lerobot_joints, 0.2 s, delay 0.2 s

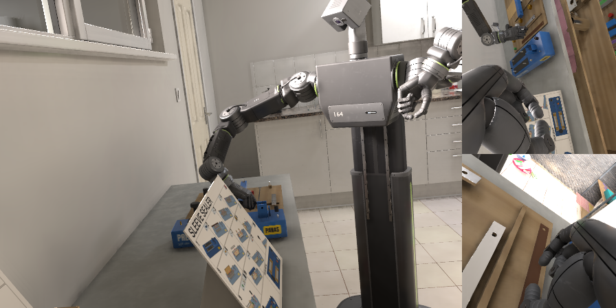R joints 43 67 -72 84 114 -74 -106, 373 -343 39, -7 -1 -100, -34 94 2, 13, tips 14 21 90, 14 57 92, 5 36 62, -8 34 55, -18 33 50. L joints 120 76 -108 112 121 -65 -92, 473 269 367, 57 -2 -82, 33 92 21, 0, tips 15 -31 90, 16 -48 92, 5 -37 63, -9 -34 56, -18 -33 50. Torso joints 790. Base. Camera 1606 531 535, -79 -58 -18, -57 81 -13
{"right_j1.pos": 43.2, "right_j2.pos": 67.0, "right_j3.pos": -71.6, "right_j4.pos": 84.3, "right_j5.pos": 114.2, "right_j6.pos": -73.7, "right_j7.pos": -105.8, "right_grip.pos": 16, "right_thumb_x.pos": 13.9, "right_thumb_y.pos": 21.3, "right_thumb_z.pos": 90.4, "right_index_x.pos": 14.3, "right_index_y.pos": 57.4, "right_index_z.pos": 91.6, "right_middle_x.pos": 5.5, "right_middle_y.pos": 36.5, "right_middle_z.pos": 62.2, "right_ring_x.pos": -8.0, "right_ring_y.pos": 33.6, "right_ring_z.pos": 55.1, "right_little_x.pos": -17.8, "right_little_y.pos": 33.0, "right_little_z.pos": 49.7, "left_j1.pos": 120.0, "left_j2.pos": 76.1, "left_j3.pos": -107.6, "left_j4.pos": 112.2, "left_j5.pos": 121.1, "left_j6.pos": -64.7, "left_j7.pos": -91.9, "left_grip.pos": 0, "left_thumb_x.pos": 14.5, "left_thumb_y.pos": -31.1, "left_thumb_z.pos": 90.5, "left_index_x.pos": 15.7, "left_index_y.pos": -48.1, "left_index_z.pos": 91.8, "left_middle_x.pos": 5.5, "left_middle_y.pos": -37.0, "left_middle_z.pos": 62.7, "left_ring_x.pos": -8.5, "left_ring_y.pos": -34.2, "left_ring_z.pos": 55.5, "left_little_x.pos": -18.0, "left_little_y.pos": -33.2, "left_little_z.pos": 49.6, "t1.pos": 790.1, "forward.pos": 0.0, "left.pos": 0.0, "turn_left.pos": 0.0}

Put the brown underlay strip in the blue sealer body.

{"right_j1.pos": 39.4, "right_j2.pos": 70.2, "right_j3.pos": -69.7, "right_j4.pos": 86.0, "right_j5.pos": 119.9, "right_j6.pos": -64.0, "right_j7.pos": -93.8, "right_grip.pos": 17, "right_thumb_x.pos": 14.0, "right_thumb_y.pos": 20.7, "right_thumb_z.pos": 90.6, "right_index_x.pos": 14.3, "right_index_y.pos": 57.8, "right_index_z.pos": 91.8, "right_middle_x.pos": 5.5, "right_middle_y.pos": 36.6, "right_middle_z.pos": 62.7, "right_ring_x.pos": -8.0, "right_ring_y.pos": 33.7, "right_ring_z.pos": 55.7, "right_little_x.pos": -17.7, "right_little_y.pos": 33.1, "right_little_z.pos": 50.0, "left_j1.pos": 120.0, "left_j2.pos": 76.1, "left_j3.pos": -107.6, "left_j4.pos": 112.1, "left_j5.pos": 121.1, "left_j6.pos": -64.7, "left_j7.pos": -91.9, "left_grip.pos": 1, "left_thumb_x.pos": 14.5, "left_thumb_y.pos": -31.2, "left_thumb_z.pos": 90.4, "left_index_x.pos": 14.8, "left_index_y.pos": -48.1, "left_index_z.pos": 91.8, "left_middle_x.pos": 5.5, "left_middle_y.pos": -37.1, "left_middle_z.pos": 62.7, "left_ring_x.pos": -8.4, "left_ring_y.pos": -33.6, "left_ring_z.pos": 55.2, "left_little_x.pos": -18.2, "left_little_y.pos": -33.1, "left_little_z.pos": 50.3, "t1.pos": 790.1, "forward.pos": 0.1, "left.pos": 0.1, "turn_left.pos": 0.0}
